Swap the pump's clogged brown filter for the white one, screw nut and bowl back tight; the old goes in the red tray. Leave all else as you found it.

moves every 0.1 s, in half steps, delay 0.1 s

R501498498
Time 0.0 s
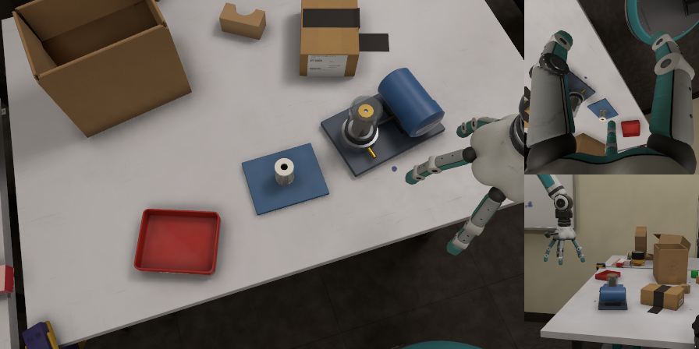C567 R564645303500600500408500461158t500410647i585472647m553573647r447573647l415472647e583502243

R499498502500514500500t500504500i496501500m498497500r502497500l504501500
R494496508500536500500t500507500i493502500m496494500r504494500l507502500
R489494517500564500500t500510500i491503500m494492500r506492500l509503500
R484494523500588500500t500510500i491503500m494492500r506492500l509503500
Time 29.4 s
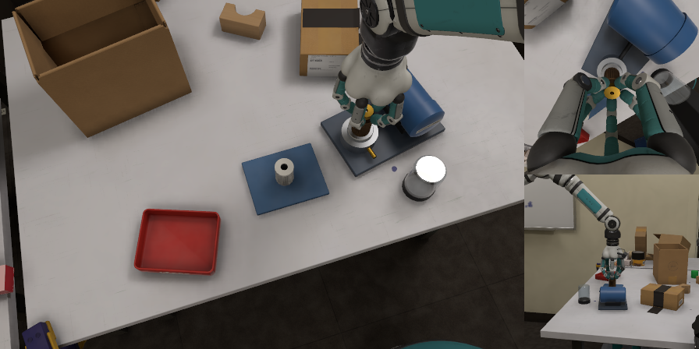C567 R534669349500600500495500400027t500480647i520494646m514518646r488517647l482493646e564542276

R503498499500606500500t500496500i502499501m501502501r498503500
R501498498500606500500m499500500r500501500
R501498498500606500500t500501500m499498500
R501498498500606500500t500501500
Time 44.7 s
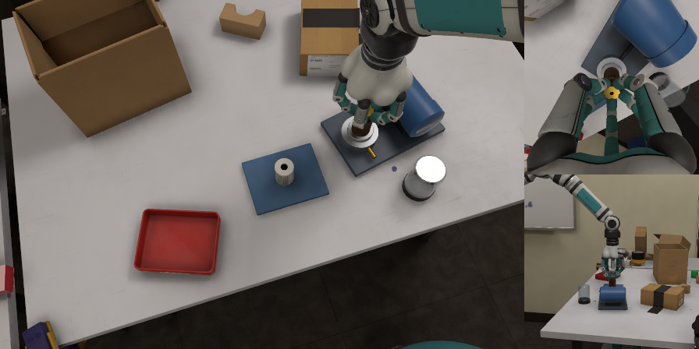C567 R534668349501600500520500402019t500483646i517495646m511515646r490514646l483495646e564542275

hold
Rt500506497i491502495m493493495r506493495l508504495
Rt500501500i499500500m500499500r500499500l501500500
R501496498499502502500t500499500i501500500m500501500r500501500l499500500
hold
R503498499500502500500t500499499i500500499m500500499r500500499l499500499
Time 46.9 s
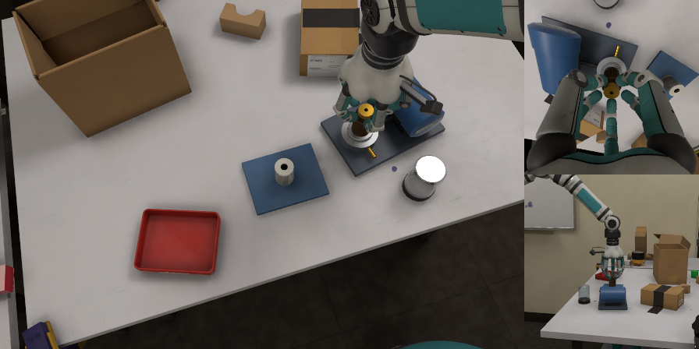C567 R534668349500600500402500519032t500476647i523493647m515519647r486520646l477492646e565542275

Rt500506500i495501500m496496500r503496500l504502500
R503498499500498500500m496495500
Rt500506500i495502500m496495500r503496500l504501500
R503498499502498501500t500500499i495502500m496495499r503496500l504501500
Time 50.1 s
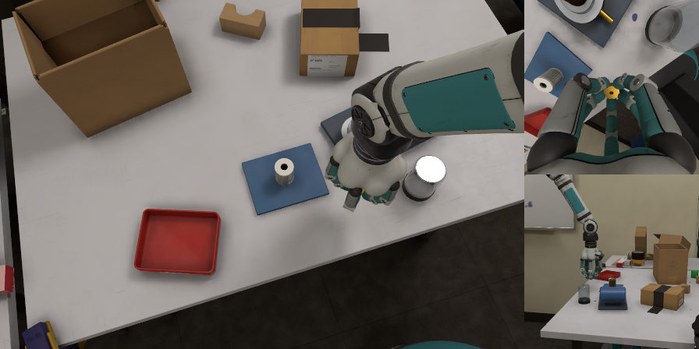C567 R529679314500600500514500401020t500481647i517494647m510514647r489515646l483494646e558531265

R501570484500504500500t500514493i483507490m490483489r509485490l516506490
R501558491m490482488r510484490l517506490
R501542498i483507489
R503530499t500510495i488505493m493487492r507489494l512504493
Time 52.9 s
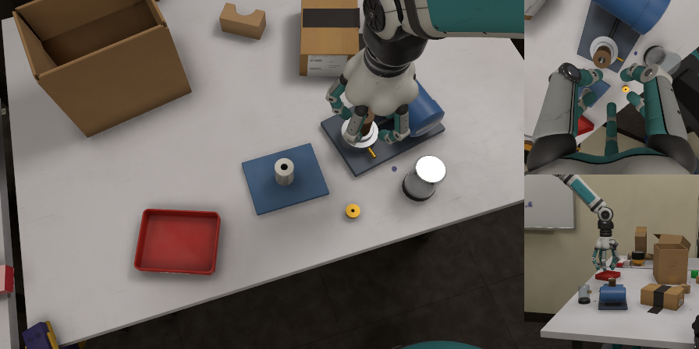C567 R533659343500600500499500400053t500465646i533489646m521528647r480528647l467489646e565533270

R508520542
R505520521502502501500
R504516505
R501508498
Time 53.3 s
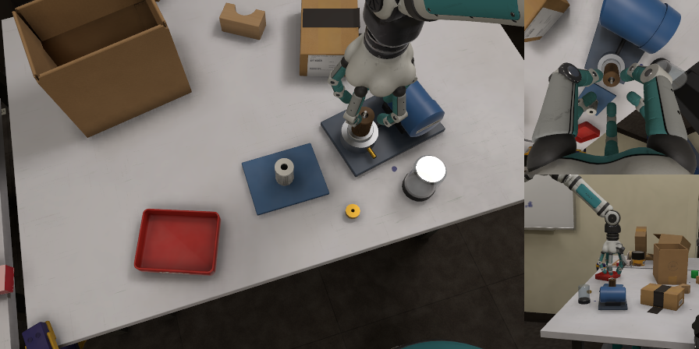C567 R534663349500600500497500400053t500465646i533489646m521528647r480528647l467489646e565539274

hold
hold
hold
R503520499t500503500i498501500m498497500r502497500l503501500
R503542499t500505500i496502500m497496500r503496500l504502500
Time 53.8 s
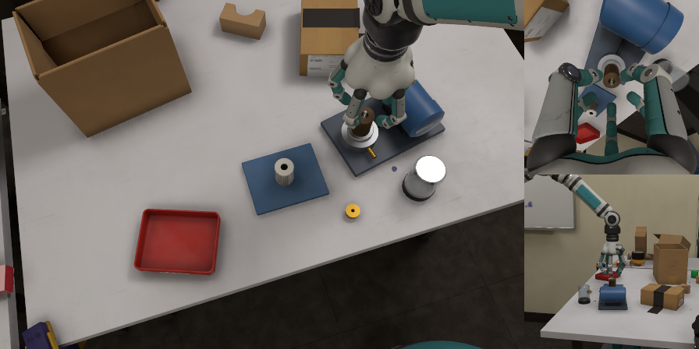C567 R533664349500600500497500400053t500465646i533489646m520528647r480528647l467489646e565540275

R503550499m497496500r503496500
R501544498t500505500i496501500m497496500r503496500l504501500
R501532498t500505500i496501500m497496500r503496500l504501500
R502520497t500505500i496501500m497496500r503496500l504501500
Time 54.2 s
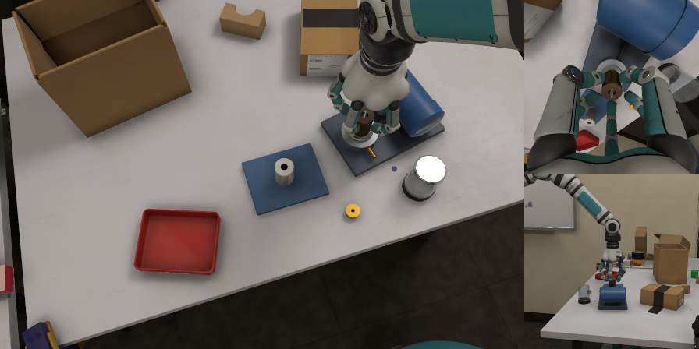C567 R534674349500600500498500400041t500472646i529491646m517523647r483523647l472491646e564546277

R503508499t500505500i496501500m497496500r503496500l504501500
Rt500505500i496501500m497496500r503496500l504501500
Rt500505500i496501500m496496500r503496500l504501500
Rt500499500i496502500m499499499r501499499l504502500
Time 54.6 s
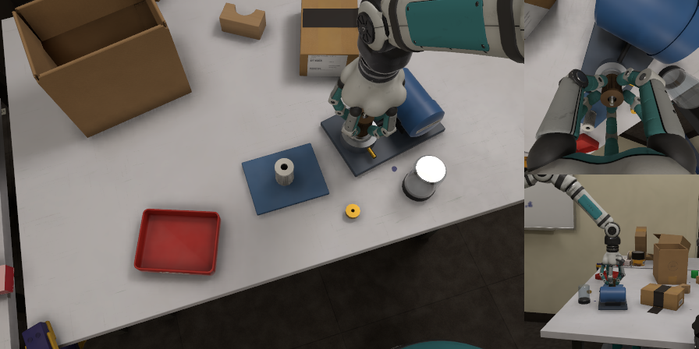C567 R534676349500600500498500400031t500477647i524492646m514519647r486519647l476492646e564547278

Ri496502500l504502500
Ri500501500m500500499l502501500
Rt500507498i495502497m495493497r505493497l505502497
Rt500511496i489503494m491488494r509488494l511503494
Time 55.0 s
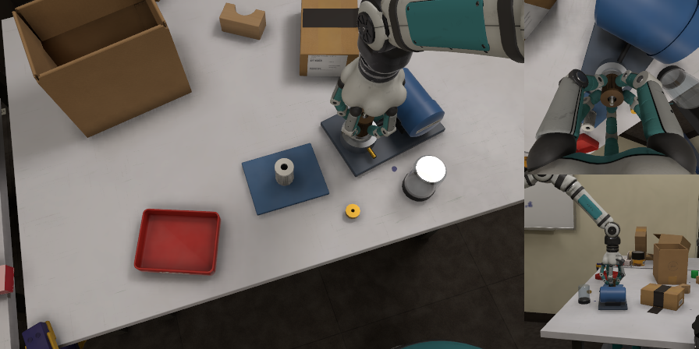C567 R534676349500600500498500400032t500476647i523493647m514520647r486519647l479493647e564547278

Rt500513494i485505492m489485491r511485491l515505492
hold
Rl513505493
Rr511487492
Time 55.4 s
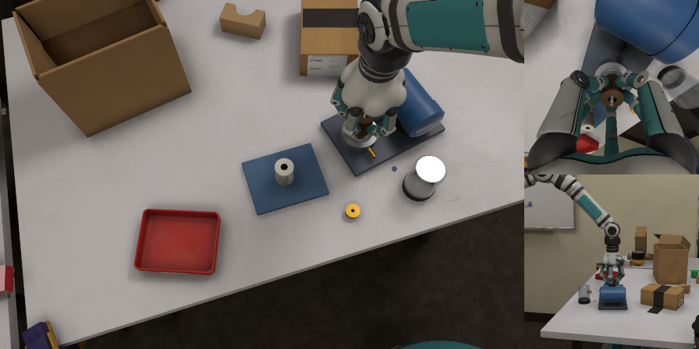C567 R534676349500600500498500400028t500478646i522494646m514518647r487517646l480493646e564547278

R501494498i486504493
R501484498500498500500
R501470498500494500500
R503452499500490500500
R503436499500488500500
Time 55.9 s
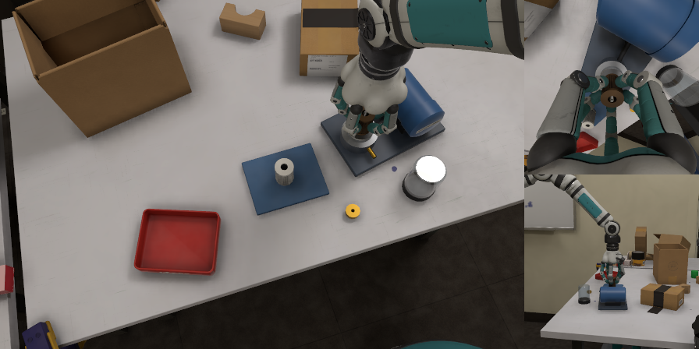C567 R533672349500600500500500400028t500478646i522493646m514518647r487517647l480493646e564543276

R503426499500488500500
R496426495500488500500
R465446477500486500500
R433474457500486500500
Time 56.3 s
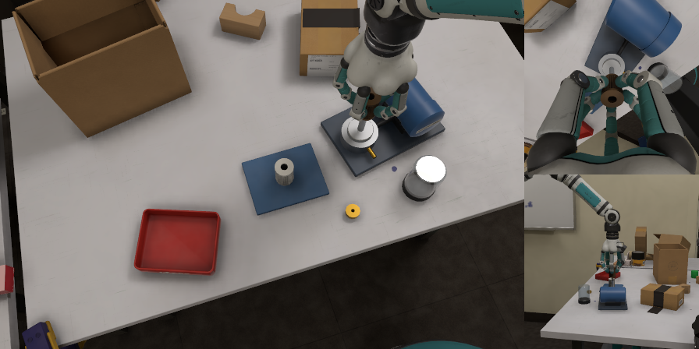C567 R532657349500600501509501400028t500478646i522493646m514518647r487517647l480493646e564534271

R413496446500486500500
R410502447500488500500
R410506447497488501500
R412508448499486502500
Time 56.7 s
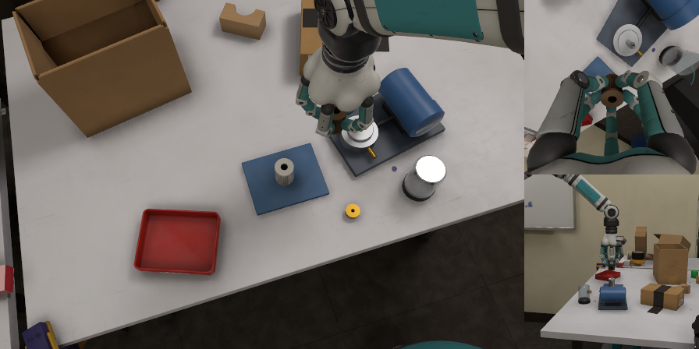C567 R514657337501600500519500402028t500478646i522493646m514518647r487517647l480493646e555534266

R413510446499486502500
R411512445500488500500
R411514445500488500500
R413514446499486502500
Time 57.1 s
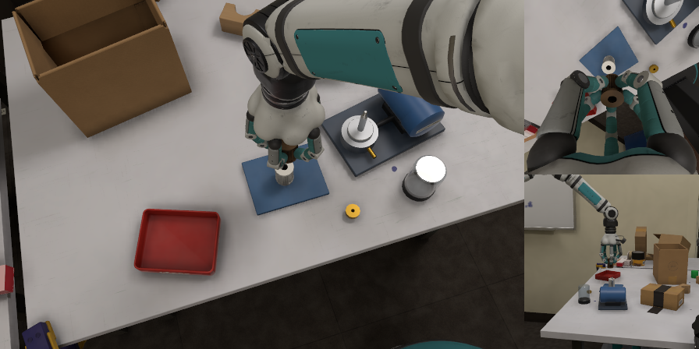C567 R495659326501600500529500404028t500478646i522493646m514518647r487517647l480493646e545537261

R414516449499486502500i486503493m488486491r512487491l512505494
R414516449502488501500
R413520446502488501500
R415520447499488502500
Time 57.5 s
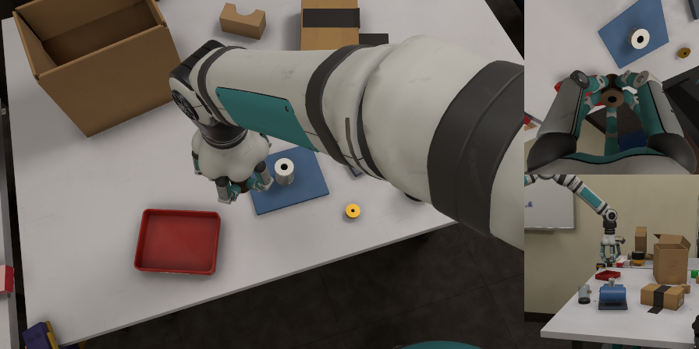C567 R476663315501600500538500408028t500478646i521493646m514518647r487518647l480493646e535544256

R418524450499486502500
R421526452501486503500
R433530457502488501500
R444530465500488500500
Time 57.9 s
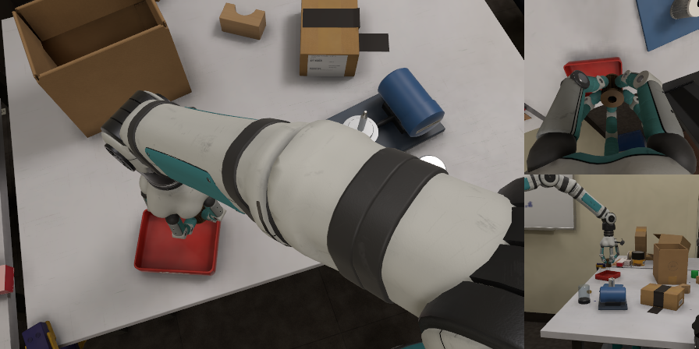C567 R458669304500600500547500412028t500478646i521493646m514518647r487518647l480493646e527554252

R461530476499490502500
R478528485499492502500
R493518493
R499506497
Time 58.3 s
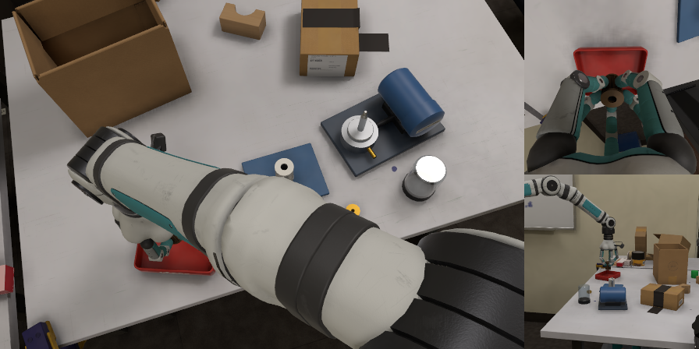C567 R450676300501600500553499415028t500478646i521493646m514518647r487518647l480493646e523562250

hold
R503498499
hold
R503498499502500501500
hold
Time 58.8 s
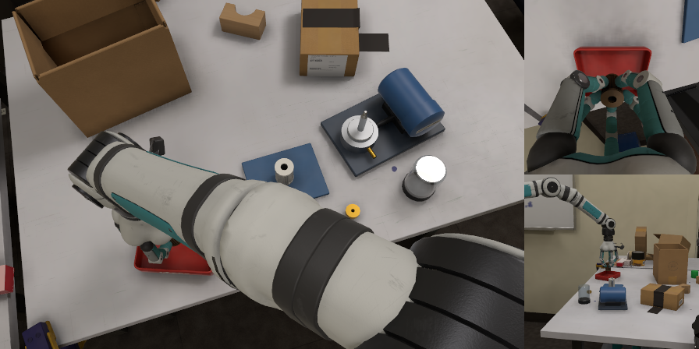C567 R450677300500600500553500415028t500478646i521493646m514518647r487518647l480493646e523562250

hold
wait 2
R504496498i487504494l511504495
hold
hold
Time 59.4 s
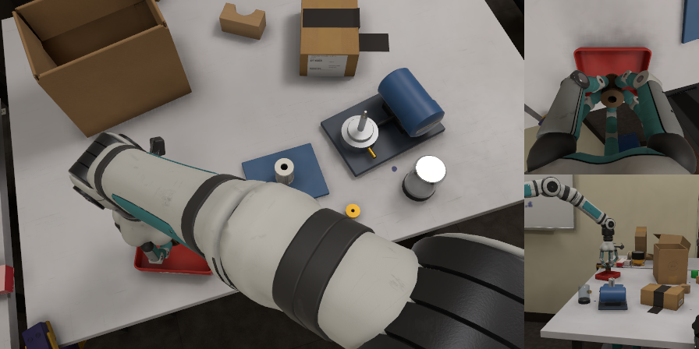C567 R450676300500600500553500415028t500478646i522493646m514518647r487518647l480493646e523562250

hold
R503508499
R503520499
R503536499
R503544499
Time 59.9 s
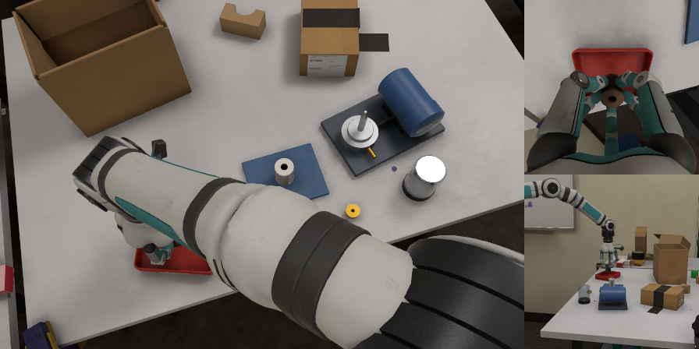C567 R450681300500600500553500415028t500478646i522493646m514518647r487518647l480493646e523565251

R504540498
R503524499
R503510499
hold
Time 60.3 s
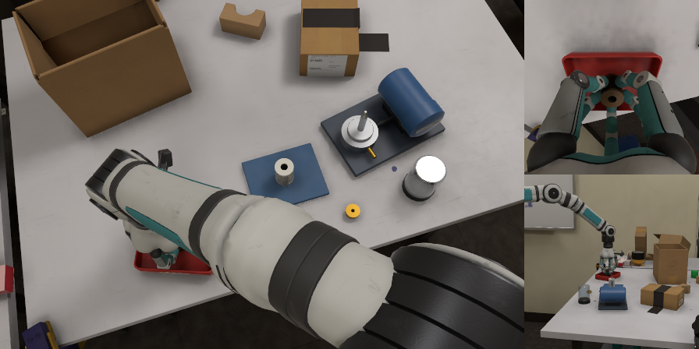C567 R450687300500600500553500415028t500478646i522493646m514518647r487518647l480493646e522571251

hold
Rt500509496i490503496m491489494r509490494l508503496
R502498497500502500500t500503499i497501499m497496498r503496498l503501499
Rt500499500i500500499m500501500r500501500l499500500
Ri501500500
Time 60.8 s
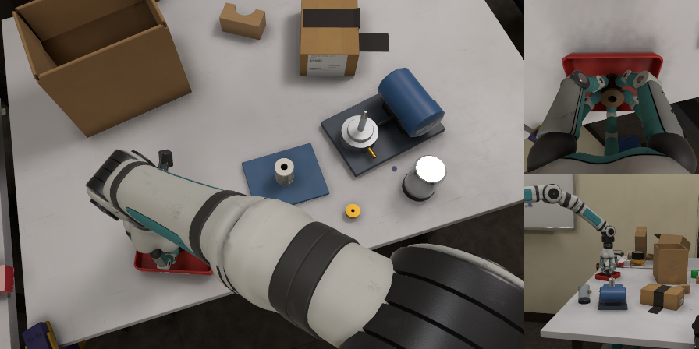C567 R450687300500600500552500415031t500477647i523493646m515519647r486519647l479493647e522571251

R503498499m500501500r500501500l499500500
R503492499t500499500i501500500r500501500
R503462499500498500500t500497500i503499500m502502500r498502500l497499500
R508432503t500493500i506497500m504505499r496506499l493498500
R535428519500506500500t500491500i509497500m505508499r494508499l491497500
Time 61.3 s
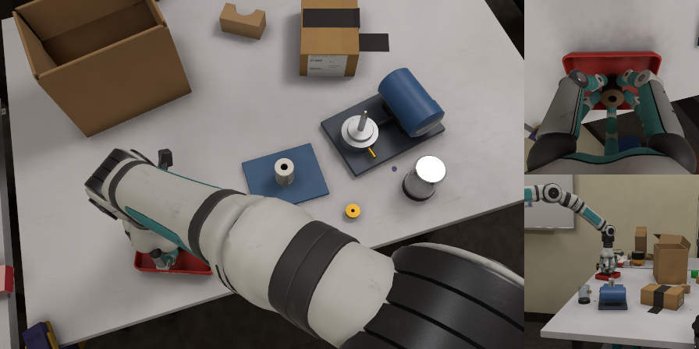C567 R450683300500600500553500415035t500475647i525492646m516521647r485520647l477492647e523565251

R566448537500514500500t500492500l492497500
R585464550500516500500i504499500
R590476553500516500500
R590482553500516500500
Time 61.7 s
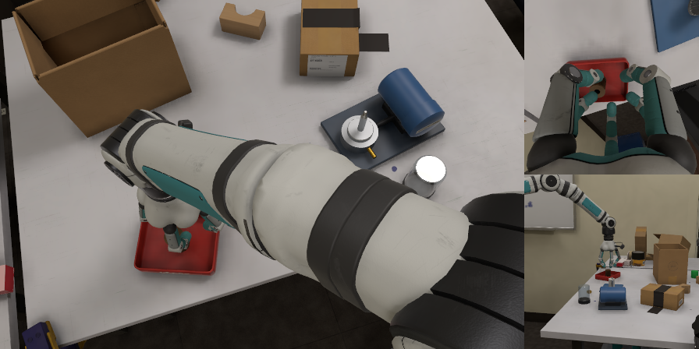C567 R464673308500600500545500411052t500466647i532490647m520528646r480528646l468489647e531551255

R590486553498516499500
R591490554498516499500
R591494554500516500500
R585496550500516500500
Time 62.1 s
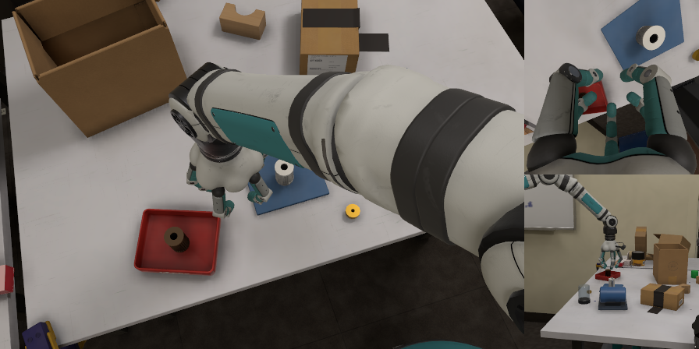C567 R482671320500600500534500406053t500465647i532490647m520528646r480528646l468489647e540546262

R575500543501516498500
R560506533501512498500
R544512525500508500500
R523516513500506500500
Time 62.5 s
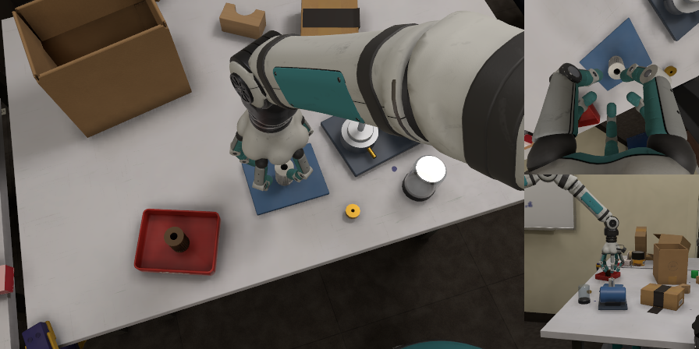C567 R497672329500600500524500403053t500465647i532490647m520528646r480528646l468489647e546545266

R509516504
R501508498
hold
hold
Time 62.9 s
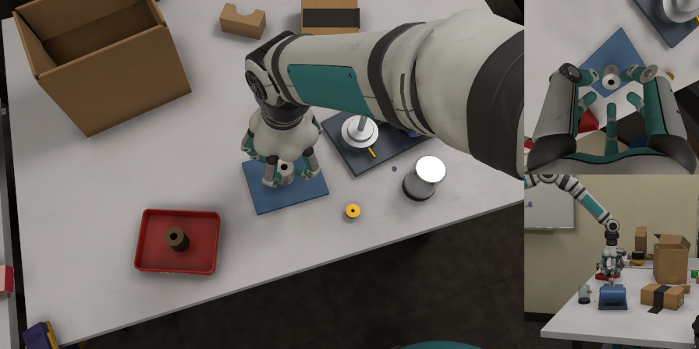C567 R498675330500600500522500402053t500465647i532490647m520528646r480528646l468489647e546547267

hold
R503518499t500504500i497501500m498497500r502498500l503501500
R503538499t500506500i495501500m498496500r503497500l505502500
R501548498t500506500m497496500
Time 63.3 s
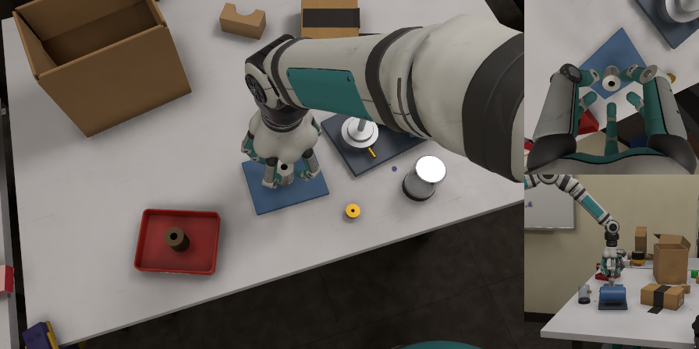C567 R498679330500600500522500402048t500469647i530490647m519526646r481526646l470490647e545550268

R500542500t500506500i495501500m497496500r502497500l505502500
R501530498t500506500i495502500m497496500r502496500l505502500
R504518498t500506500i495502500m497496500r502496500l505502500
R503506499t500506500i495502500m497496500r502496500l505502500
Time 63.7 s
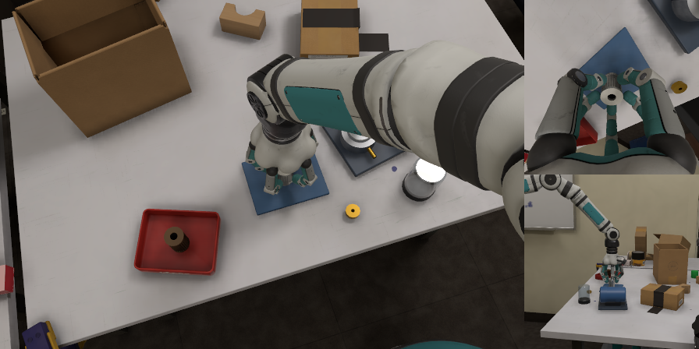C567 R498686330500600500522500402036t500476647i525492647m516522647r483522646l476492647e544555270

Rt500506500i495502500m497496500r503497500l505502500
Rt500504500i495502500m497496500r503497500l505502500
Rt500500499i495502499m500500499r501499500l501500499
Rt500505498i496501498m497496498r502497499l505501498
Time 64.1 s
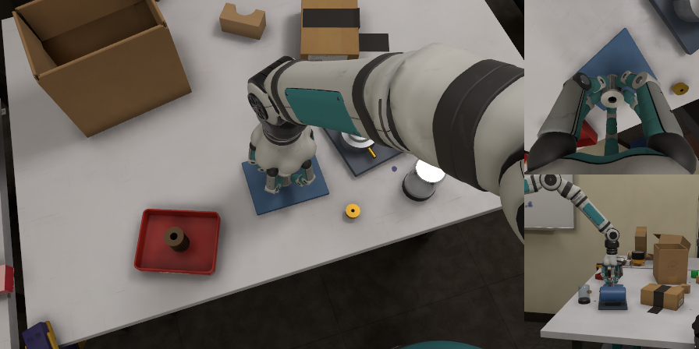C567 R498686330500600500522500402032t500479648i521493647m515520648r485521647l478493648e544555270

Rt500509496i491503495m493491495r505492496l511503495
Rt500513494i486504492m490486492r509488492l516505491
Rt500513494i485504492m490486492r510487492l517505491
Rt500512494
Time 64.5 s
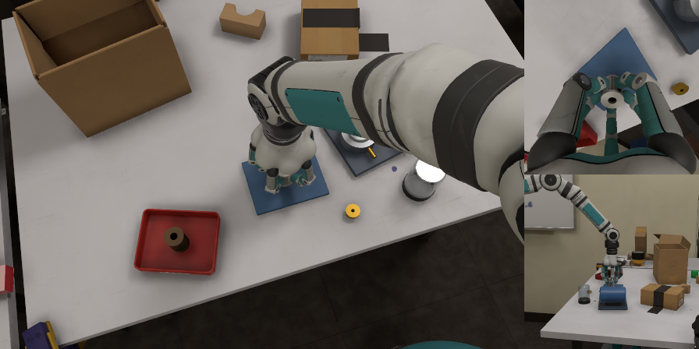C567 R498686330500600500522500402029t500481647i520494646m514519647r486520646l479494647e544555270

hold
hold
R503486499500502500500
R503470499500504500500
R506442502500508500500
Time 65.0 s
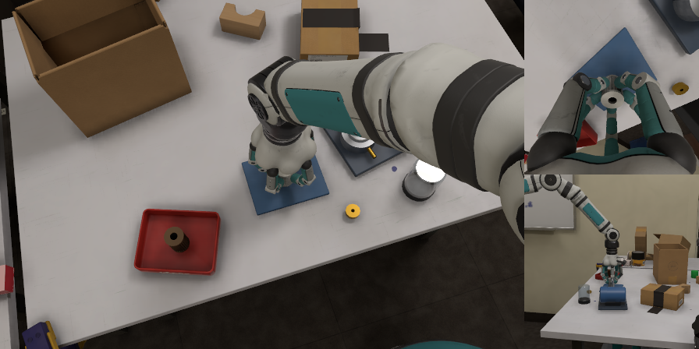C567 R498685330500600500521500402029t500481647i519494646m514519647r486520646l479494647e544553269

R512418503500510500500
R525402512500510500500
R540402520500512500500
R559410530500512500500
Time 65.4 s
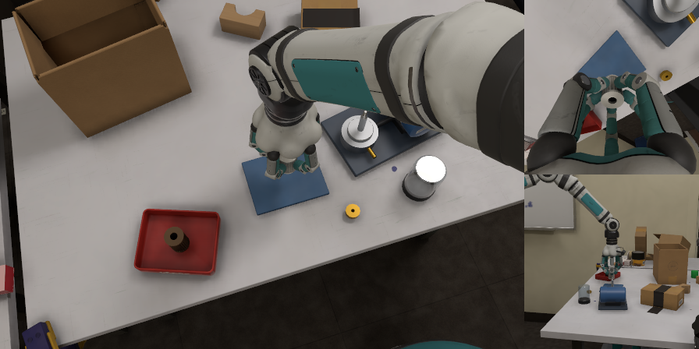C567 R502668332500600500514500401029t500481647i519494646m514519647r486520646l479494647e550540266

R572424536500512500500i486505493m489487492l516504492
R585442543500512500500
R591458544498510499500
R588476545498510499500
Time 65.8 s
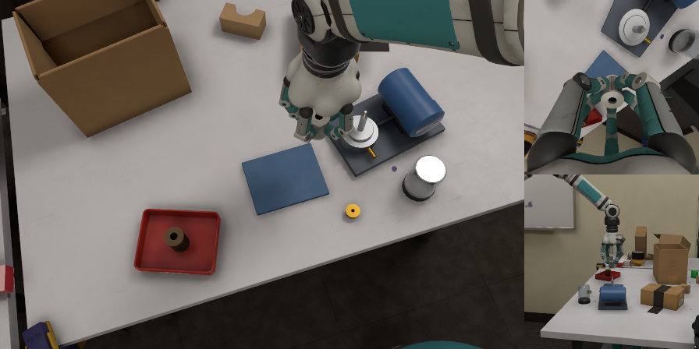C567 R517653340500600500505500400029t500481647i519494646m514519647r486520646l479494647e560532267

R580492542500512500500
R564508534500510500500
R548518522500506500500
R525522510
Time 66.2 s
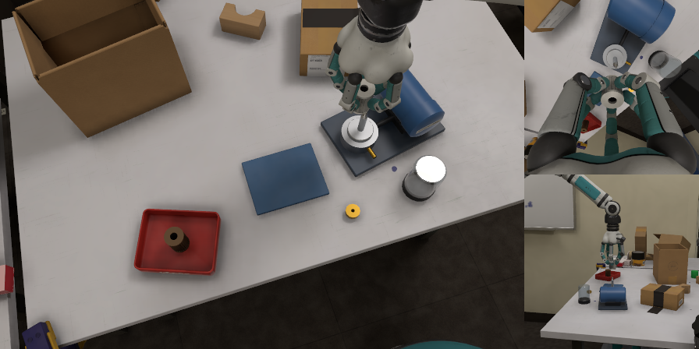C567 R532653349500600499498499400029t500481647i519494646m514519647r486520646l479494647e566534271

R508516503
R501508498501500498500
hold
hold
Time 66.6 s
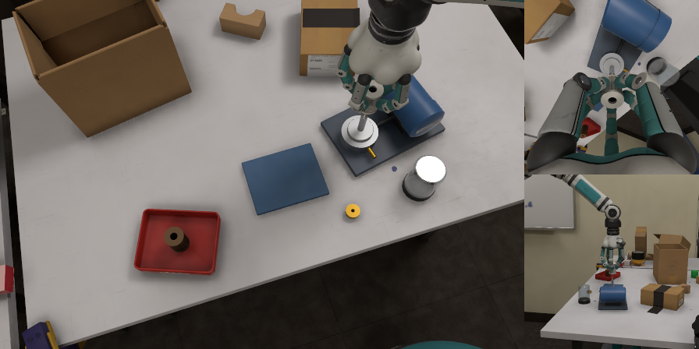C567 R534656350500600500497500400029t500481647i519494646m514519647r486520646l479494647e566535272

R504512501
R506526502
R504534501
R503534499
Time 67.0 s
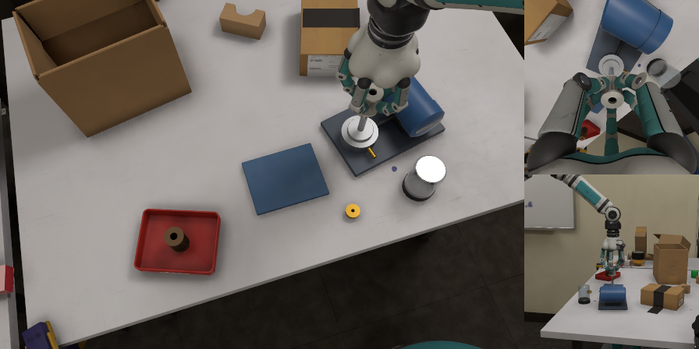C567 R535660350500600500497500400029t500481647i519494646m514519647r486520646l479494647e566538274

R501540498
R503544499i486504492m488487492
R503548499
R504542501
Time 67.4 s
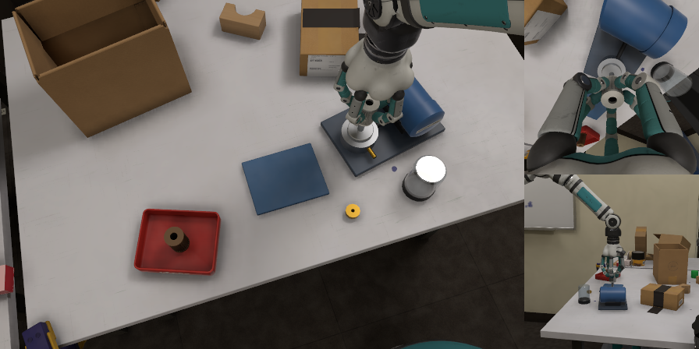C567 R534669350500600500498500400029t500481647i519494646m513520647r485520646l479494647e565544277

R504530501
R504520501
R504510501
R504504501
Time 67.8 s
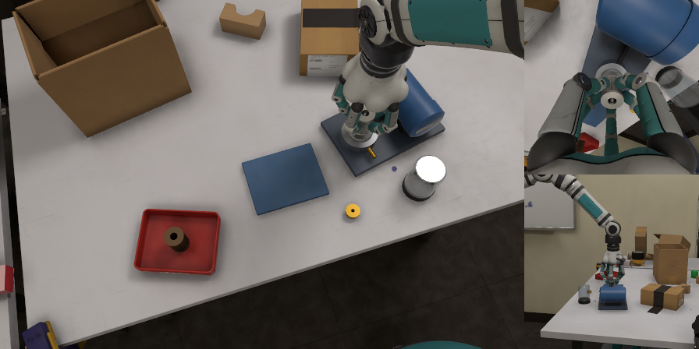C567 R534675350500600500498500400029t500481647i519495646m513520647r485520646l479494647e564547278

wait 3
R503498499
hold
hold
Ri487503494m490486492r511488492l516505492
R503498499
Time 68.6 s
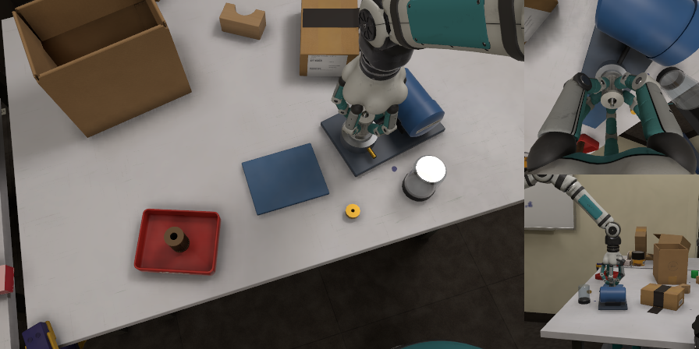C567 R534676350500600500497500400029t500481647i519495646m513520647r485520646l479494647e564547278

hold
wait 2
R504498501t500508496i491502495m492490494r508491494l512503494
R504498501500502500500t500502499i497501499m498497499r502497499l503501499
Rt500499500i501500500m501500500r500501500l499500500
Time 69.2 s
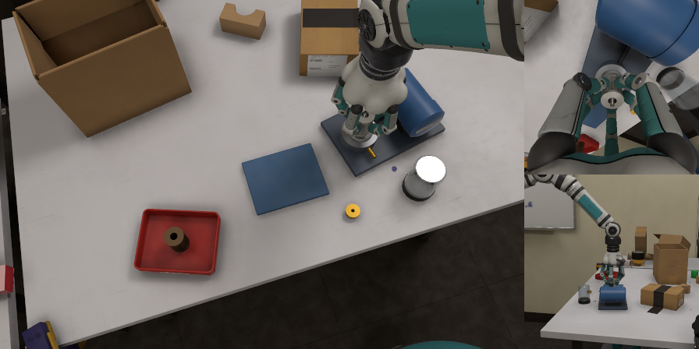C567 R534676350500600500497500400030t500481647i519494646m514520647r485521646l478494647e564547278

R504498501502502501500
R504498501t500499500m500500499r500500499
R504492501500500500500t500499500i501499500m500501500r500500499l500499500
R503464499t500497500i503499500m502503500r499502500l498498500
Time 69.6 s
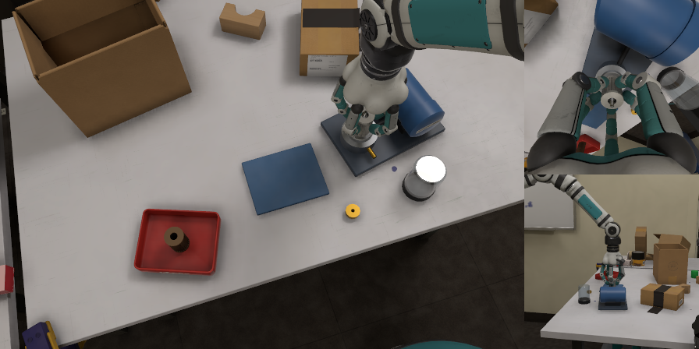C567 R534675350500600500496500400034t500479647i520494646m515521647r483522647l476494647e564547278

R502432494500498500500t500492500i507497500m504505500r497505500l494497499
R498422470500496500500t500490500i508497500m505505500r495507500l493496499
R492436444500492500500m503503499r497505499l496498499
R486462421500492500500m501501500r499502500
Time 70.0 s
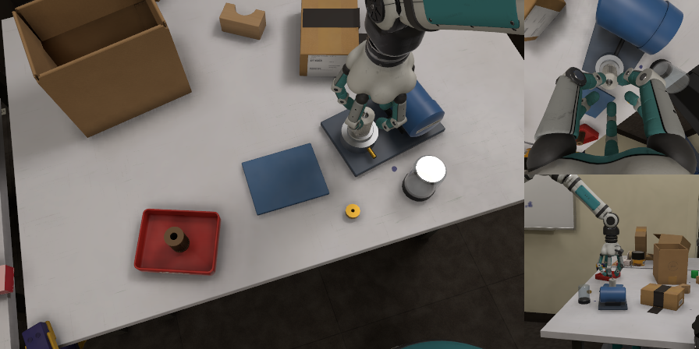C567 R534662344500600501499501400049t500470647i528491646m519526647r479528646l470491646e565534271

R485488408500492500500i502499500m499499500r501499500
R487512405497492501500r501498500
R487528409497494501500r502497500
R488546417500494500500
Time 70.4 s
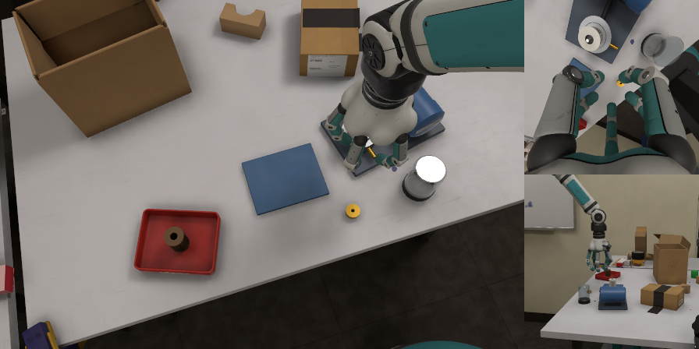C567 R530663325500600500505500400048t500469647i530490646m518525647r480527646l470491646e563526264

R490558428500492500500
R494566448499492502500
R498566467499494502500
R500558483500494500500
